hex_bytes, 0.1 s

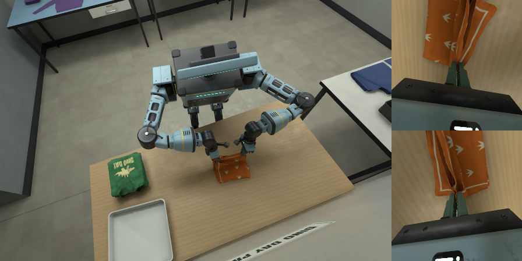R 56 1049 386, 25 95 -20, 13 -24 -96, 5. L 212 1051 415, -16 95 -27, -18 24 95, 4. Base. Camera 1131, -6 87 49, 100 7 0

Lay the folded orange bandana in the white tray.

7FE7F3802800800800F127F881C81F800800800FFF800800800
